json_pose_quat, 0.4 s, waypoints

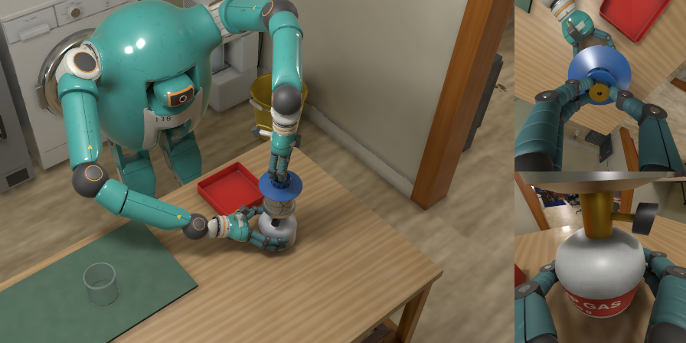R 587 68 45, 31 91 -27, 95 -32 1, 101, tips 0 -59 146, 12 58 147, -12 59 147. L 588 74 267, 0 0 -100, -58 81 0, 20, tips 0 20 146, 12 -17 147, -12 -18 147. Base. Camera 1521 -653 1469, -57 40 -71, 55 84 3
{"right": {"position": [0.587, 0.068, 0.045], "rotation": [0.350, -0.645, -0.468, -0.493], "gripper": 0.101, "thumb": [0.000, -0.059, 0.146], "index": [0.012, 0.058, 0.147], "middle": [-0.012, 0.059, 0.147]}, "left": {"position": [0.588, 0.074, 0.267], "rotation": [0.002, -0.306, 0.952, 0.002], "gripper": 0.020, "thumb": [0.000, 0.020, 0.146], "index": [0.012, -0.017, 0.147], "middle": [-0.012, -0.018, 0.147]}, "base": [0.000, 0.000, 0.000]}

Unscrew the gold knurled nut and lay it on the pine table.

{"right": {"position": [0.586, 0.067, 0.037], "rotation": [0.343, -0.646, -0.471, -0.493], "gripper": 0.086, "thumb": [0.000, -0.024, 0.145], "index": [0.012, 0.032, 0.147], "middle": [-0.012, 0.030, 0.147]}, "left": {"position": [0.588, 0.074, 0.268], "rotation": [0.002, -0.320, 0.947, 0.001], "gripper": 0.038, "thumb": [0.000, 0.029, 0.146], "index": [0.012, -0.028, 0.147], "middle": [-0.012, -0.027, 0.147]}}
